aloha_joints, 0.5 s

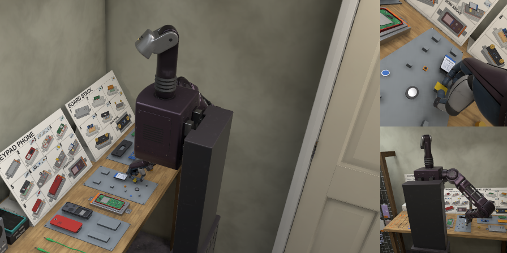R joints -34 47 -21 110 -8 -31 62, 254 -248 865, 0 9 -100, 100 -3 0, 4, tips 15 26 90, 15 50 91, 5 36 57, -9 35 51, -18 33 46. Torso joints 877. Base. Camera -373 1086 2077, 25 -81 -53, -93 -34 9
[-0.586, 0.820, -0.364, 1.926, -0.144, -0.547, 1.074, 0.05, 0.015, 0.026, 0.090, 0.015, 0.050, 0.091, 0.005, 0.036, 0.057, -0.009, 0.035, 0.051, -0.018, 0.033, 0.046, 0.877, 0.000, 0.000, 0.000]

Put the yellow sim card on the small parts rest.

[-0.582, 0.811, -0.363, 1.922, -0.146, -0.551, 1.074, 0.01, 0.015, 0.029, 0.089, 0.015, 0.048, 0.090, 0.005, 0.036, 0.057, -0.009, 0.035, 0.051, -0.018, 0.033, 0.046, 0.877, 0.000, 0.000, 0.000]
